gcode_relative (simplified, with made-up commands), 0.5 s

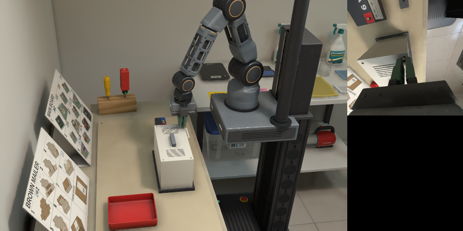R 346 112 980, 1 1 -100, -100 0 -1, 8. Base. Camera 595 1575 1920, -12 -84 -52, -99 13 2

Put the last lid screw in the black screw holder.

G91 G1 X-7.7 Y-44.0 Z12.1 A0.0 B0.0 C0.0 S0.0
